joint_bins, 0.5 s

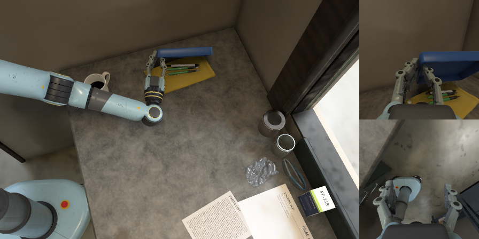R joints 30 0 86 0 -115 0, 516 -241 133, 0 0 -100, 0 -100 0, 104. L joints 16 28 52 -67 -97 106, 317 718 162, -38 91 13, 92 39 -3, 5. Torso joints 538. Camera 669 119 1131, -16 38 -91, 90 44 3

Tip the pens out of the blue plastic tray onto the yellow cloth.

128 128 128 128 128 128 255 148 120 75 77 123 146 0 128
